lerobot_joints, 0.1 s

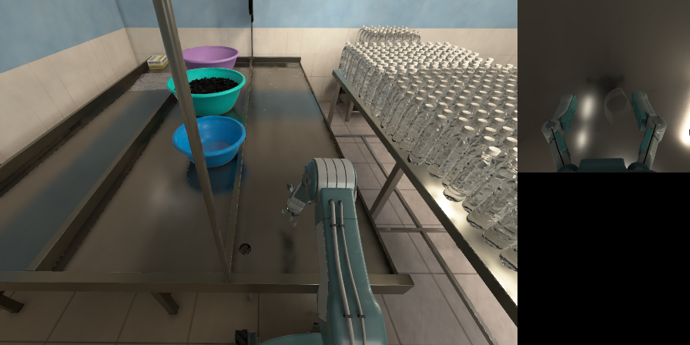R joints 6 60 90 30 11 137, 633 -47 67, 35 6 -94, 15 -99 -1, 54. Base. Head -5 42. Camera 26 148 879, 74 -6 -67, -8 -100 0
{"j1.pos": 6.2, "j2.pos": 60.3, "j3.pos": 89.7, "j4.pos": 29.6, "j5.pos": 11.4, "j6.pos": 137.2, "grip.pos": 77, "forward.pos": 0.0, "left.pos": 0.0, "turn_left.pos": 0.0, "pan.pos": -4.7, "tilt.pos": 42.1}

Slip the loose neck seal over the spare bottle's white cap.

{"j1.pos": 6.7, "j2.pos": 60.7, "j3.pos": 91.4, "j4.pos": 18.8, "j5.pos": 9.5, "j6.pos": 153.2, "grip.pos": 77, "forward.pos": -0.2, "left.pos": -0.1, "turn_left.pos": 0.0, "pan.pos": -4.6, "tilt.pos": 42.1}
